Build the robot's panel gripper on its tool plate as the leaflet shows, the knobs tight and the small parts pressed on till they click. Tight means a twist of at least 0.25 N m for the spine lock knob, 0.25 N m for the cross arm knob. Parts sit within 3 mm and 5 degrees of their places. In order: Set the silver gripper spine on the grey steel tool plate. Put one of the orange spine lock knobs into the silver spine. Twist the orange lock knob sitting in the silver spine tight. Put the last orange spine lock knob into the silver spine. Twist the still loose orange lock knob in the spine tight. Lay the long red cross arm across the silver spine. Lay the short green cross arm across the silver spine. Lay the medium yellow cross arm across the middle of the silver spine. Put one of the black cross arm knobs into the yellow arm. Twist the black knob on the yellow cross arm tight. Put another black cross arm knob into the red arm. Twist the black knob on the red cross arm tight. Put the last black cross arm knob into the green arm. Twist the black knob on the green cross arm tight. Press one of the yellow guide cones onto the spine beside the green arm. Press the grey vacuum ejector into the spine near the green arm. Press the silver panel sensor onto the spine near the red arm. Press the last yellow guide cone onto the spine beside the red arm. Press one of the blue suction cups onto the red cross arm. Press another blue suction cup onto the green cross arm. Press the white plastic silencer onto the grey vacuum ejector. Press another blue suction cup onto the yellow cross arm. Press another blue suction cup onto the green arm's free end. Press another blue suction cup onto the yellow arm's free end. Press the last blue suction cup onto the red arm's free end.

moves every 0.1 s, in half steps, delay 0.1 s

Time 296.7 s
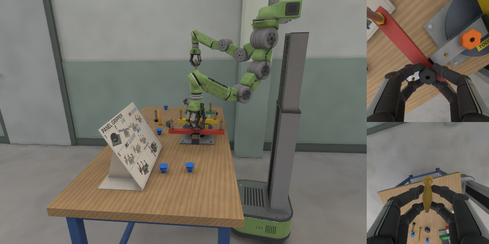C519 R528549777500600500595500467011t519487647i518514647m482506644r482494644e585506729 L517606542500600499579500561016t519516646i518483646m482486646r482515646e583569573

L502498501500620500500i500532483m500529484r500471484
L502496501500620500500
L502496501500618500500t498479490r500471484
L504496501500618500500
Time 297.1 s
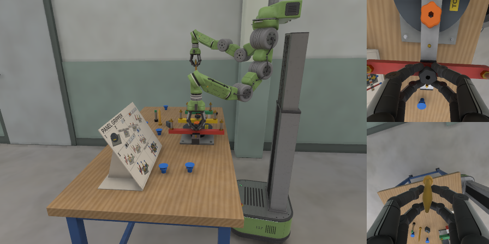C519 R528548777500600500595500467011t519487647i518514647m482506644r482494644e585506728 L517606541500600500598500481014t520514646i518484646m482488645r482512645e583567573

L504496501499618502500
L504496501499618502500
L504496501500618500500
L504496499500618500500t498480490i501531483m501527485r501472485
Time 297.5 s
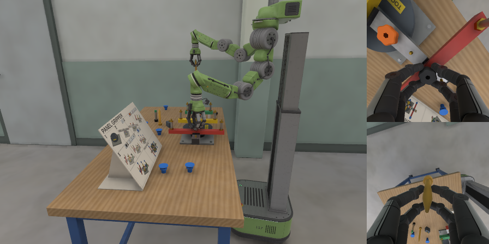C519 R528548777500600500595500467011t519487647i518514647m482506644r482494644e585506728 L516606542500600500552501415014t520513646i518484646m482488645r482512645e584565573

L504496499500616500500
L504496499499616502500
L504496499499618502500
L504496499499618502500i501531484m501527486r501473486
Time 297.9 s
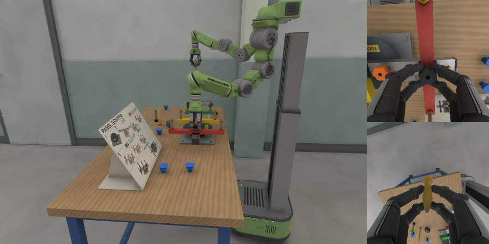C519 R528549777500600500595500467011t519487647i518514647m482506644r482494644e585506729 L516606542500600501472501404014t520514646i518484646m482488645r482512645e585562573

L505496497500618500500i501531483m501527485r501473485
L505496497500618500500i501531483m501527485r501473485
L505496497499618502500i501531483m501527485r501473485
L503496497499618502500i501531484m501527486r501473486
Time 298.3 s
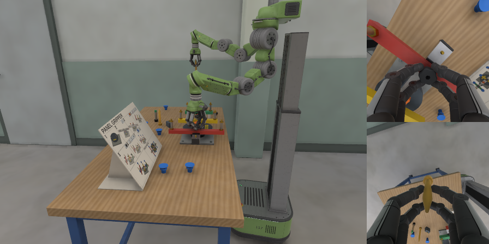C519 R528549777500600500595500467011t519487647i518514647m482506644r482494644e585506729 L517606542501600501406501467014t520514646i518484646m482488645r482512645e585558574

L503496497499612502500i501531484m501526486r501473485
L503496497499600502500i502531484m502527486r502473486
L501496496499584502500i500530484m500527484r500472484
L501496496500568500500
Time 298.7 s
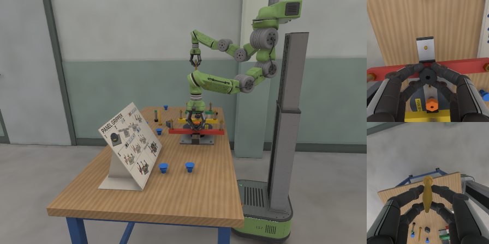C519 R528549777500600500595500467011t519487647i518514647m482506644r482494644e585506729 L517606542500600500405500530013t520513646i518484646m482489645r482512645e586555574

L501496496500548500500
Lt497482491i500529485m500526486r500473485
L501496496500508500500
hold
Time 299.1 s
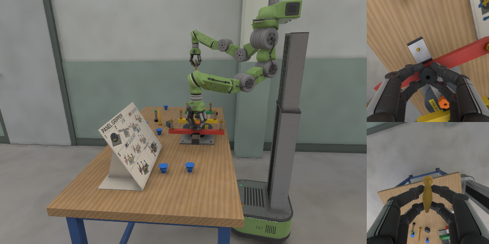C519 R528549777500600500595500467011t519487647i518514647m482506644r482494644e585506729 L517606542501600500416501554012t521512645i518484646m482490645r482512645e586554574

Li500528486m500524487r500474487
L501496496499512502500
L501496496499532502500t497483492m500523487r500475487
L501496496500554500500
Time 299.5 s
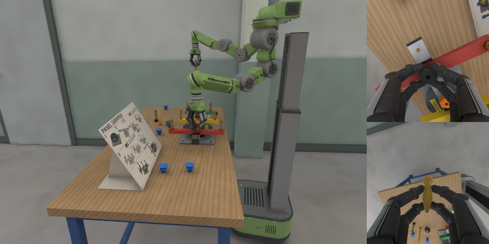C519 R528549777500600500595500467011t519487647i518514647m482506644r482494644e585506729 L517606542500600500419500559012t521512645i518484646m482490645r482512645e586554574

L499496496500574500500
L499496497500578500500t496484492i500527487m500522488
L499494497500570500500t496486493i500526488m500520489r500476488
L497494497499552502500t494488494i500525489m500515491r500480490
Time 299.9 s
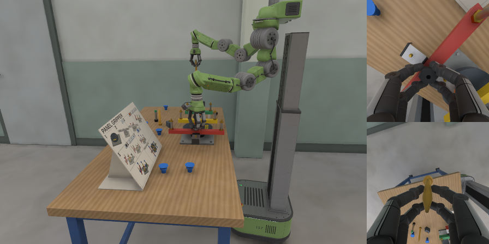C519 R528548777500600500595500467011t519487647i518514647m482506644r482494644e585506728 L517607542501600500454501589010t524510644i518484646m482495644r482510645e587552574

Lt494490495i500523490m500512492r500483491e496468499
Lt493492496i500521491m500510494r500484492
L496494499500506500500t493494497i500519493m500507496r500486494
Lt493495497i500517493m500506496r500488494
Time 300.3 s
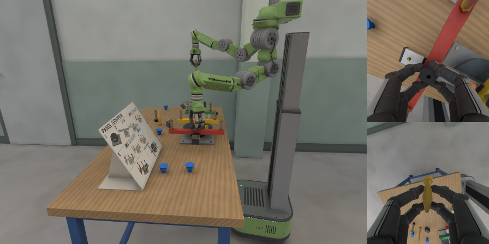C519 R528548777500600500595500467011t519487647i518514647m482506644r482494644e585506729 L518607542500600499468501595009t525509644i518483646m482496643r482510645e587551575

Lt493496498i500516494m500505497r500489496
L501500498500500500500m500504497r500490496
Li500516494
hold
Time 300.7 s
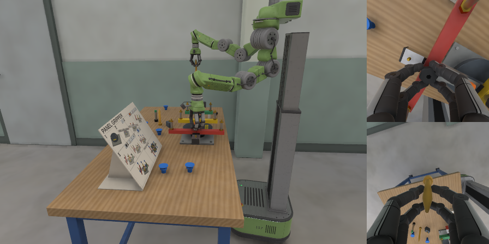C519 R528548777500600500595500467011t519487647i518514647m482506644r482494644e585506729 L518607542500600499467500594010t525510645i518483646m482495644r482511645e587551575

hold
L501500498500500500500
hold
hold
hold
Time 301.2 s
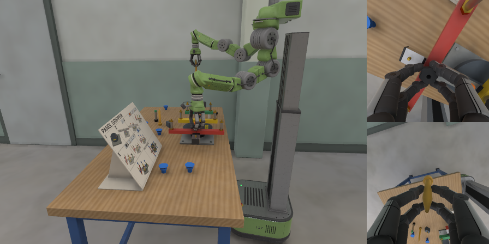C519 R528549777500600500595500467011t519487647i518514647m482506644r482494644e585506729 L518607542499600499466500594010t525510645i518483646m482495644r482511645e588551575

Rm500495497r500505497 L503500499500500500500
Rm500494497r500506497
Rm500495497r500505497
hold
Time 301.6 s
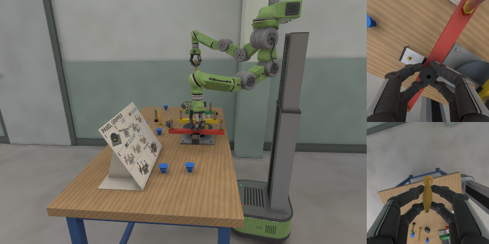C519 R528549777500600500595500467011t519487647i518514647m482507644r482494644e585506729 L518607542499600499464500593011t525510645i518483646m482495644r482511645e588551575

Rt500511495i500485494m500494497r500507497 Lt495495497i500515494
Rt500512495i500483494m500492497r500508497 Lt495498498i500510496m500500499r500495497
Rt500513494i500482493m500491496r500509496 Lt495506500i500500499m500489502r500506500
Ri501482492m500490496r500510496 Lt495513502i500492501m500480503r500514502
Ri501483492m500491496r500509496 Lt495515502i500490501m500478503r500515502
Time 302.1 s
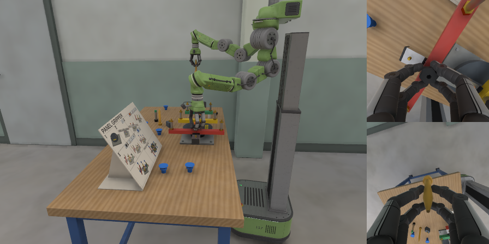C519 R528549777500600500595500467010t519487647i518513647m482506644r482495644e585506729 L518607542499600499464500593017t523515646i518482646m482494643r482512644e588551575

Lt498511501i500491501m500478503r500514502
Rt500511495i501484493r500508496 Lt497507500i500495500m500491501r500506501
L501498498t498501500i500499500m500498500r500501500
Lm500502500
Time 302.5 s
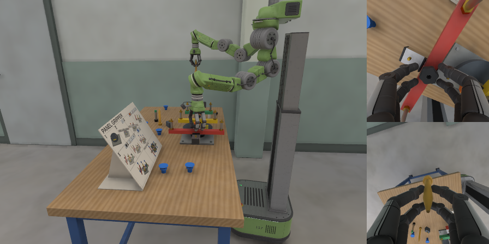C519 R528549777500600500595500467010t519487647i518514647m482506644r482495644e585506729 L518607542499600499466501594039t519528647i518473647m482472647r482527647e588551575

Lt500498500
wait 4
L503502499
hold
hold
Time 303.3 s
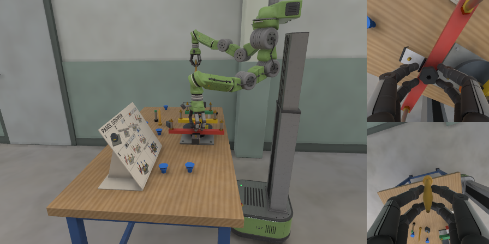C519 R528549777500600500595500467010t519487647i518513647m482506644r482495644e585506729 L518607542500600499466501594036t518526647i518474647m482474647r482526646e588551575

hold
Rt500512495i501483493 L498482499
L496462501503500499500
L497446510503502499500
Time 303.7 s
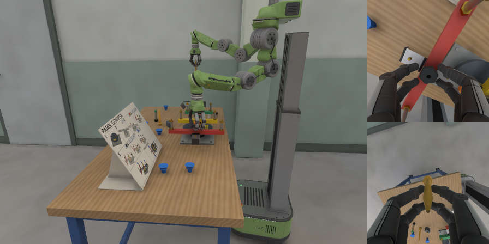C519 R528549777500600500595500467010t519487647i518513647m482506644r482495644e585506729 L517605542499600499466500594036t518526647i518474647m482474647r482526646e587551575

L505442525502504501500t500503500i500497500m500497500r500503500
L511446558500510500500t500505500i500495500m500495500r500505500
L516452591500516500500
L519466619501520498500e530500539
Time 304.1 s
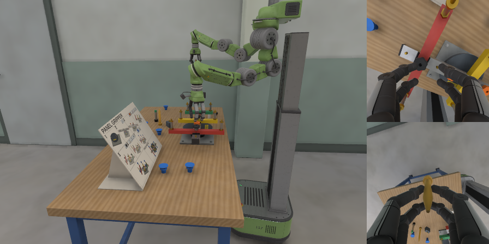C519 R528548777500600500595500467010t519487647i518513647m482506644r482495644e585506729 L518594550499600500470500596043t518530647i518471647m482471647r482529647e588546576

L522478631501522498500
L523486635501524498500
L523490635503524499500
L523496635503524499500
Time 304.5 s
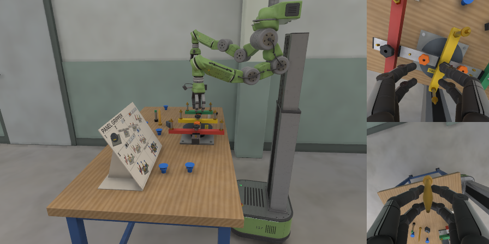C519 R528549777500600500595500467010t519487647i518513647m482506644r482495644e585506729 L522589576499600499486501599046t518531647i518469647m482469647r482531647e596546584

L523500635503524499500
L523502635503524499500
L525504636503524499500
L525506636503524499500
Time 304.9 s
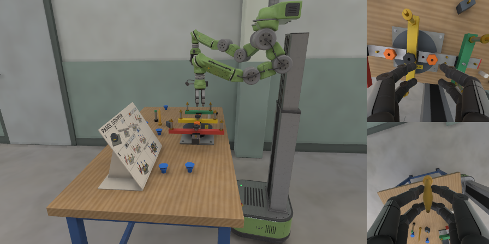C519 R528549777500600500595500467010t519487647i518513647m482506644r482495644e585506729 L526589608500600499505501600046t518531647i518469647m482469647r482531647e599547590

L527510634503526499500
L529514635503528499500
L532518634502530501500
L540522628504528501500
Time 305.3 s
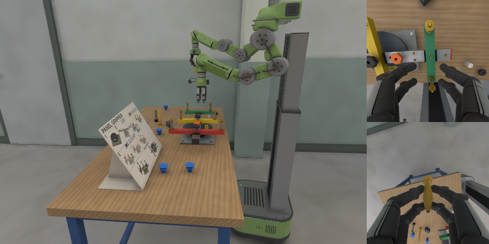C519 R528549777500600500595500467010t519487647i518513647m482506644r482495644e585506729 L532592635500600498524501597046t518531647i518469647m482469647r482531647e596548597

L552528623504528499500
L559534619504526499500
L564536616502526501500
L565540613502524501500
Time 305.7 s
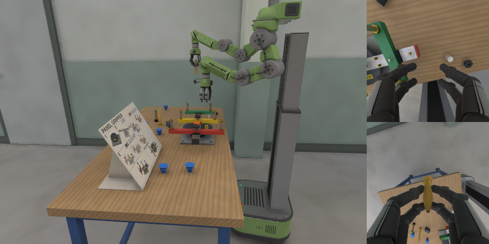C519 R528549777500600500595500467010t519487647i518513647m482506644r482495644e585506728 L541597657500600499540501592046t518531647i518469647m482469647r482531647e595551604

L567544613504524499500
L566548611504524499500
L565552606504524501500
L560554596502520501500
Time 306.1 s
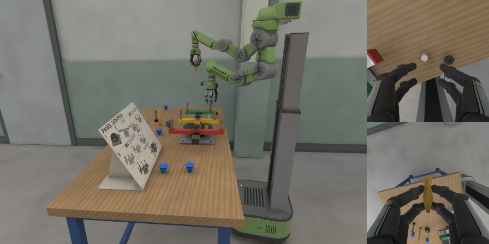C519 R528549777500600500595500467010t519487647i518513647m482506644r482495644e585506728 L554607680500600499555501584046t518531647i518469647m482469647r482531647e595554614

L553554579503516499500
L536546551504512499500
L519534525
L508518507
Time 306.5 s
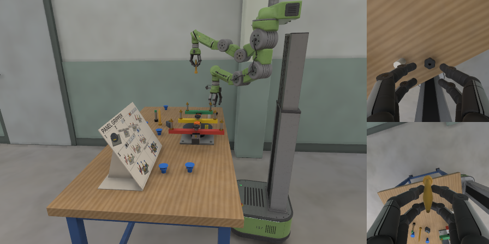C519 R528549778500600500595500467010t519487647i518513647m482506644r482495644e585506728 L563617695500600499563501578046t518531647i518469647m482469647r482531647e595556625

hold
hold
L501500498
L503502499
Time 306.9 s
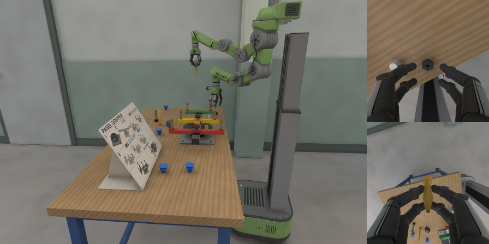C519 R528549777500600500595500467010t519487647i518513647m482506644r482495644e585506728 L564618696500600500563500577046t518531647i518469647m482469647r482531647e596557625

L503516499
L503534497500502500500
L504558495500504500500
L504572493
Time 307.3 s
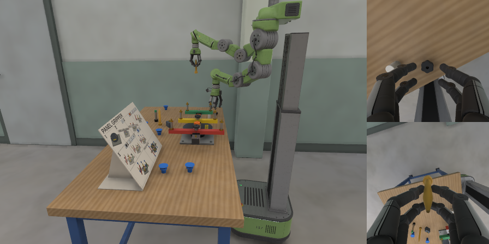C519 R528549777500600500595500467010t519487647i518513647m482506644r482495644e585506728 L564624696500600500564500577046t518531647i518469647m482469647r482531647e596558625

L502562494502502501500
L501542496
L501518498
L503506497
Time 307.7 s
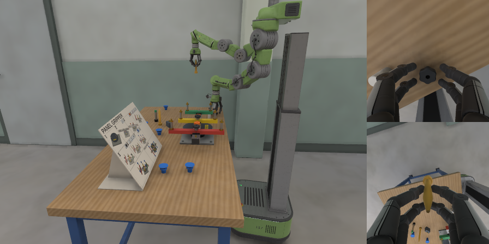C519 R528549777500600500595500467010t519487647i518513647m482506644r482495644e585506728 L564635695500600500565500576046t518531647i518469647m482469647r482531647e596561625

L503498497
hold
hold
Rt500511496i501483493m500492497
hold
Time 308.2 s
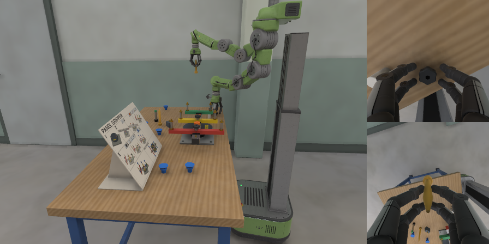C519 R528549777500600500595500467010t519487647i518513647m482506644r482495644e585506728 L564635695500600500565500576046t518531647i518469647m482469647r482531647e596562625

L501498496
hold
Rt500510496i501484493m500493497r500507497
Ri501485494r500506497
Ri501486494m500494498r500506498
Rt500509496i501486494r500505498 L501498498t500499500i500502500m500502500r500498500
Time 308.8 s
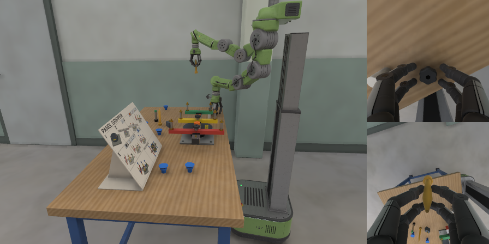C519 R528549777500600500595500467011t519487647i518513647m482507644r482495644e585506728 L564635695500600500565500576046t518531647i518469647m482469647r482531647e596562625

Ri501486494 L501496498t500494498i500509498m500509498r500491498
Ri501487495m500495498 L501494498499500502500t500498500i500502500m500502500r500498500
Ri501487495 Lt500493500i500506500m500506500r500494500
Lt500490501i500509501m500508501r500492501
Ri501486494 Lt500489500i500511500m500511500r500489500
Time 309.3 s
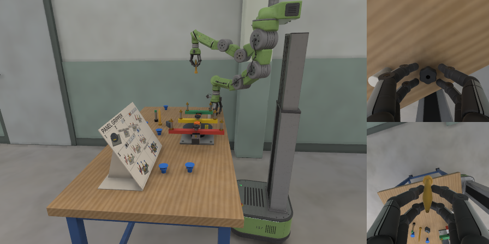C519 R528549777500600500595500467011t519487647i518513647m482507645r482494644e585506728 L564635695500600500565500576036t518526646i518474647m482474646r482526646e596561625

Lt500492500
Lt500489496i500516494m500516494r500484494
Lt500480491i500528486m500528486r500472486
Lt500474486i500536479m500536479r500465479
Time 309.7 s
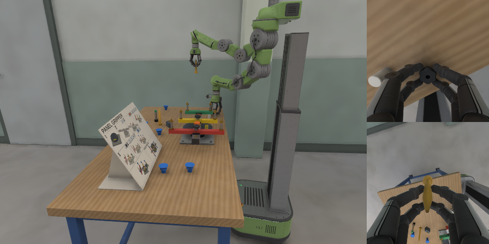C519 R528549777500600500595500467011t519487647i518513647m482507645r482494644e585506728 L564635695500600500565500576017t518516646i518483646m482483646r482517646e596561625

Lt500476488i500533481m500532483r500468483
Li500533481m500529484
Lt498478489i500532482m500525487r500474486
Lt496479489i500531483m500520489r500478489
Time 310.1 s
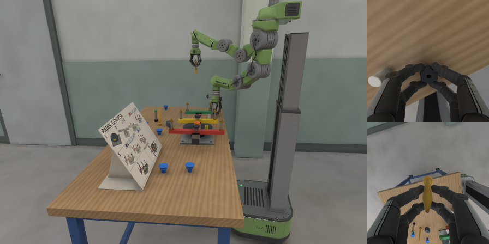C519 R528549777500600500595500467011t519487647i518513647m482507645r482494644e585506728 L564635695500600500565500576013t522514645i518485645m482492643r482509643e596561625

Lt496480490i500530484m500519491r500479490
L501492496t496481490i501528485m501517491r501481490
L501478496t496481491i501528486m501517492
L499460496500494500500t496482491i501527486m501516492r501481491
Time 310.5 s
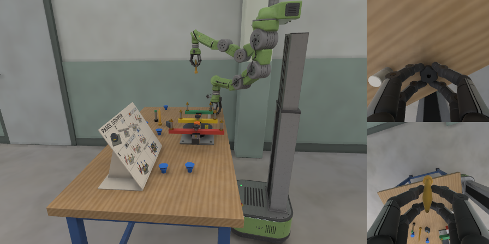C519 R528549777500600500595500467011t519487647i518513647m482507645r482494644e585506728 L564634695500600500565500576013t521514645i518485645m482491644r482510644e596561625

L496442492501484498500i501527486m501516492r501482491
L493436481500464500500i501527486m501516492r501482491
L487436469500438500500i501527486m501516492r501482491
L482444459500418500500i501527486m502515492r502483491
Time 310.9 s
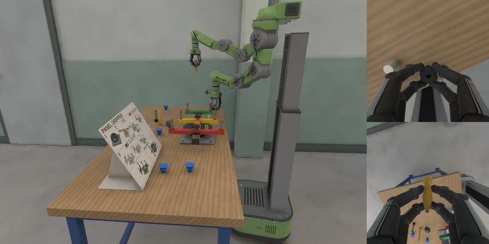C519 R528549777500600500595500467011t519487647i518513647m482507645r482494644e585506728 L563624694500600501555500583014t521515645i518485645m482491644r482510644e596560623

L478452455498408499500i502527486m502515492r502483492
L479458454498404499500i502527486m502515493r502483492
L478462455498402499500i502527486m502516493r502483492
L479468454498402499500i502527486m502516493r502482492
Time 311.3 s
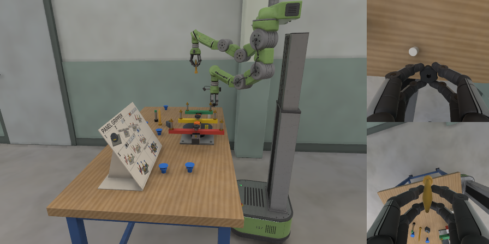C519 R528549777500600500595500467011t519487647i518513647m482507645r482494644e585506728 L559614685499600501497499600014t521515645i518485645m482491644r482510644e596560617

L479470454498402499500i502527486m502516493r502482492
L479472454498404499500i502527486m502516492r502483492
L477470453498402499500t496482491i502527486m503515493r503483492
L476472455498404499500i503527486m503515493r503483492
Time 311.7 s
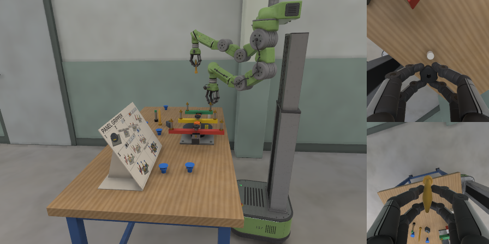C519 R528549777500600500595500467011t519487647i518513647m482507645r482494644e585506728 L554608676500600500434499575014t521514645i518485645m482491644r482511644e596561613

L479474454498402499500i503527486m503515493r503483492
L479474454500402500500i503527486m503515493r503483492
L479474454500404500500i503527486m503515493r503483492e496494486
L479474454498404499500i503527486m503515493r503483493
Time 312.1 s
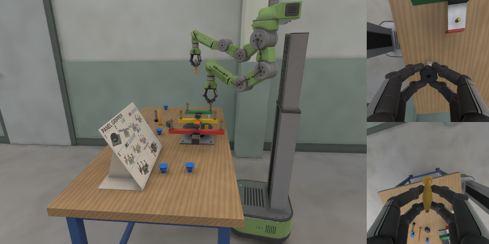C519 R528549777500600500595500467011t519487647i518513647m482507645r482494644e585506728 L549602667500600500401499516014t521515645i518485645m482491644r482511644e596562609

L479474454498408499500i503527486m504514493r504484493
L481476454498410499500i503527486m504514493r504484493
L478476455498410499500t495482491i504527486m504514493r504483492
L478476457500406500500i504527486m504514493r504484492
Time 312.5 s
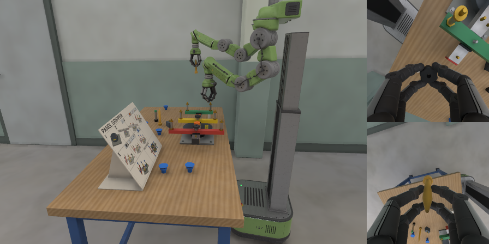C519 R528549777500600500595500467011t519487647i518513647m482507645r482494644e585506728 L544596657500600500417500444014t521515645i518485645m482491644r482511644e595560605

L478478457500404500500i504527486m504514494r504484493
L477480459500404500500i504527485m504515493r504484492
L479482460499404497500t496481490i504528485m504515493r504483492
L478484462498404499500i504528485m504515492r504483492
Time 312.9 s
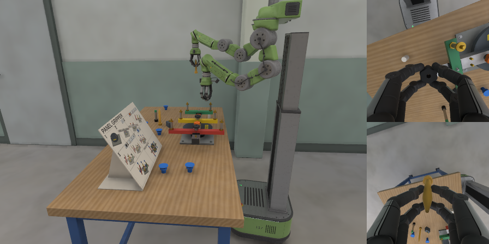C519 R528549777500600500595500467011t519487647i518513647m482507645r482494644e585506728 L540593650500600500463500407014t521515645i518485645m482490644r482511644e595558603

L478486464500404500500i504528485m505515493r505483493
L479488466500404500500i504528485m505515493r505483492
L480490464500404500500i505528484m505516493r505483492
L478490464497404501500i505528484m505515493r505483492
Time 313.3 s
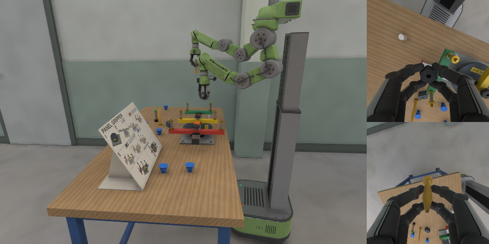C519 R528549777500600500595500467011t519487647i518513647m482507645r482494644e585506729 L534590642501600500539500408014t521515645i518485645m482490644r482511644e593555600

L477494466498404499500i505528484m505515493r505483492
L479498466500404500500i505528485m505515493r505483492
L480504469499408502500t496480490i505529485m505516493r505483492
L482514471499416502500i505529484m505516493r505483492
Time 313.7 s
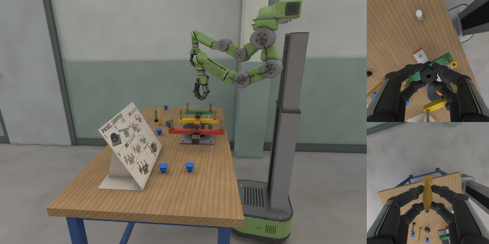C519 R528549777500600500595500467011t519487647i518513647m482507645r482494644e585506728 L529589635501600500588499453014t521515645i518485645m482490644r482511644e592554599

L485524474500426500500i505529484m506516493r505483492
L490536480500444500500i505529484m506515493r506483492
L493546487500466500500i505528484m506515493r506483492
L498544493501484503500i505528485m506515493r506483493
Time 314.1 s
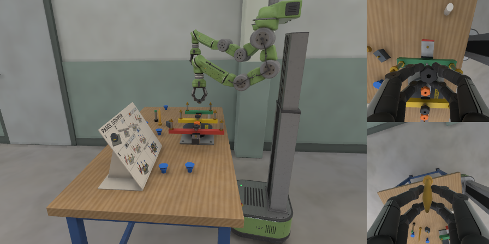C519 R528549777500600500595500467011t519487647i518513647m482507645r482494644e585506729 L526594631501600500600499495014t521515645i518485645m482490644r482511644e591559598

L501530496i506528485m506515493r506483493
L503516497i506528484m506515493r506484492
L503506497500500500500t496481490i506528484m506515493r506484492
Li506528484m506514493r506484492
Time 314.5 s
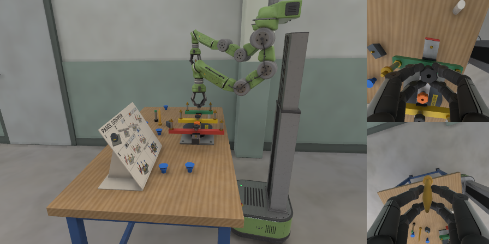C519 R528549777500600500595500467011t519487647i518513647m482507645r482494644e585506728 L526601631500600500600500503014t521515645i518485645m482490644r482511644e591565598

Li506528485m507514493r507484493
Li506528484m507515493r507484492
L501500496t496480490i506529484m507515493r507483492
L501506496i506529484m507515493r507483492
L501510496i506529484m507515493r507483492
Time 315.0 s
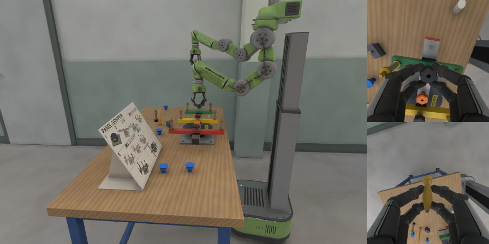C519 R528549777500600500595500467011t519487647i518513647m482507645r482494644e585506729 L526602631500600500600500503014t521515645i518485645m482490644r482510644e591565598

L501510496i506529484m507515493r507484492
L501510496i506529484m507515493r507484492
L501512496i506529484m507515493r507484492e501502498
L503510497i507529484m507514493r507484492e501500498
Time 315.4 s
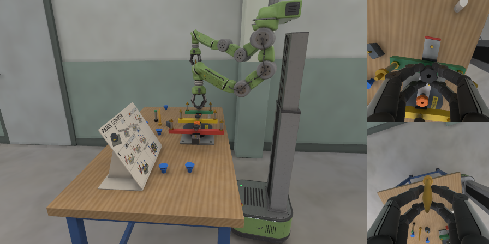C519 R528549777500600500595500467011t519487647i518513647m482507645r482494644e585506728 L526604631500600500600500503014t521515645i518485645m482490644r482511644e591567598

L503504497i507529484m507514493r507484492e498500499
Li507529484m507515493r507484492
Li507529484m507516493r507483493
Li507530484m507516493r507483493
L503502497500518500500t496482491i507528485m507513494r507485494
